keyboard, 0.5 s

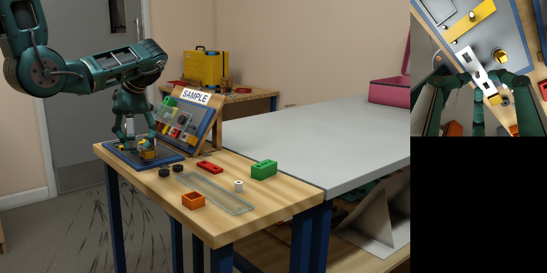R -187 295 883, 3 100 0, 90 -3 -43, 30, tips 0 -22 150, 24 14 152, -18 10 151. Base. Camera 1192, 0 29 96, 100 1 0

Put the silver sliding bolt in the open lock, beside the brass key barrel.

> f13 x15
